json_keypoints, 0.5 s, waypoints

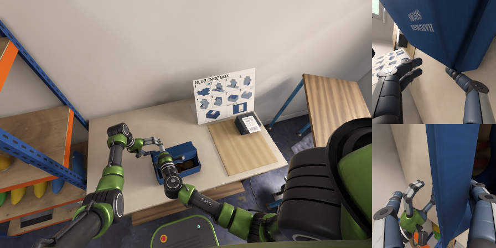R 475 -9 161, 64 3 -77, -77 -4 -64, 126, tips 0 -74 146, 12 72 147, -12 73 147. L 550 23 111, -8 -81 -58, -21 58 -79, 46, tips 0 32 146, 12 -31 147, -12 -31 146. Base. Head -16 56. Camera 102 -19 972, 54 -16 -83, -28 -96 0
{"right": {"points": [398.7, -13.5, 252.9, 531.4, -6.6, 207.3, 419.2, -12.1, 114.0], "thumb": [0.0, -74.0, 145.6], "index": [11.5, 71.6, 146.9], "middle": [-11.5, 72.6, 147.3]}, "left": {"points": [558.9, 120.7, 180.1, 543.1, 42.1, 85.1, 556.6, 4.2, 136.8], "thumb": [0.0, 31.8, 145.7], "index": [11.5, -31.0, 146.7], "middle": [-11.5, -30.7, 146.5]}, "base": [0.0, 0.0, 0.000], "head": [-0.281, 0.977]}

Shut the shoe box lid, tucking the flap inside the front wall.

{"right": {"points": [384.9, -15.1, 261.0, 507.6, -8.0, 199.8, 397.8, -13.7, 124.3], "thumb": [0.0, -55.5, 145.0], "index": [11.5, 72.8, 147.0], "middle": [-11.5, 73.6, 147.4]}, "left": {"points": [557.9, 120.2, 180.1, 541.9, 41.6, 84.9, 556.2, 3.3, 137.3], "thumb": [0.0, 32.7, 145.7], "index": [11.5, -31.6, 146.7], "middle": [-11.5, -30.0, 146.5]}, "base": [0.0, -0.3, 0.000], "head": [-0.279, 0.978]}
